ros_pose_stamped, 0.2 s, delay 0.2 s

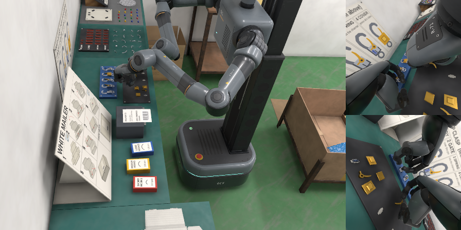R 544 8 30, 17 -40 -90, 97 21 9, 0, tips 17 34 108, 25 57 109, 6 44 67, -13 41 59. L 594 105 44, 1 0 -100, -76 65 -1, 4, tips 18 -32 108, 25 -61 109, 6 -44 75, -13 -40 67. Camera 687 1324 1040, -20 -69 -69, -98 17 11
right_pose: {position: {x: 0.5443, y: 0.0079, z: 0.0295}, orientation: {x: 0.620, y: 0.753, z: -0.102, w: 0.196}}
right_gripper: {position: 0.0004}
right_thumb: {thumb_x: 0.0167, thumb_y: 0.0335, thumb_z: 0.1078}
right_index: {index_x: 0.0248, index_y: 0.0566, index_z: 0.1089}
right_middle: {middle_x: 0.0056, middle_y: 0.0441, middle_z: 0.0673}
right_ring: {ring_x: -0.0134, ring_y: 0.0412, ring_z: 0.0591}
left_pose: {position: {x: 0.5939, y: 0.1046, z: 0.0444}, orientation: {x: -0.420, y: 0.908, z: -0.001, w: 0.007}}
left_gripper: {position: 0.0041}
left_thumb: {thumb_x: 0.0176, thumb_y: -0.0315, thumb_z: 0.1079}
left_index: {index_x: 0.0252, index_y: -0.0606, index_z: 0.1088}
left_middle: {middle_x: 0.0056, middle_y: -0.0436, middle_z: 0.0751}
left_ring: {ring_x: -0.0131, ring_y: -0.0401, ring_z: 0.0667}

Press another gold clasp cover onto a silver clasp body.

right_pose: {position: {x: 0.5420, y: 0.0052, z: 0.0324}, orientation: {x: 0.520, y: 0.795, z: -0.114, w: 0.293}}
right_gripper: {position: 0.0000}
right_thumb: {thumb_x: 0.0174, thumb_y: 0.0367, thumb_z: 0.1066}
right_index: {index_x: 0.0248, index_y: 0.0539, index_z: 0.1073}
right_middle: {middle_x: 0.0056, middle_y: 0.0441, middle_z: 0.0668}
right_ring: {ring_x: -0.0132, ring_y: 0.0413, ring_z: 0.0591}
left_pose: {position: {x: 0.5733, y: 0.1054, z: 0.0423}, orientation: {x: -0.507, y: 0.862, z: -0.003, w: 0.011}}
left_gripper: {position: 0.0042}
left_thumb: {thumb_x: 0.0177, thumb_y: -0.0316, thumb_z: 0.1079}
left_index: {index_x: 0.0253, index_y: -0.0605, index_z: 0.1088}
left_middle: {middle_x: 0.0056, middle_y: -0.0436, middle_z: 0.0753}
left_ring: {ring_x: -0.0133, ring_y: -0.0401, ring_z: 0.0668}
